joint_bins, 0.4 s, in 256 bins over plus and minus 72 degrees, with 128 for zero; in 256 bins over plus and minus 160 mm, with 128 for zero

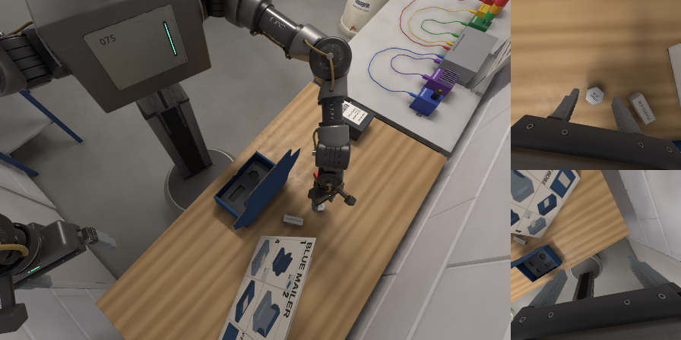R joints 130 29 -121 86 -84 34 140, 557 -300 445, 0 0 -100, 0 -100 0, 110. L joints 85 24 -125 64 -47 4 -44, 650 298 58, 17 0 -99, 0 -100 0, 60. Torso joints 878. Base. Camera 776 -47 927, -38 22 -90, 53 85 -2

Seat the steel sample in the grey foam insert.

128 128 128 128 128 128 128 255 123 126 128 124 131 126 129 139 128 128 128 128
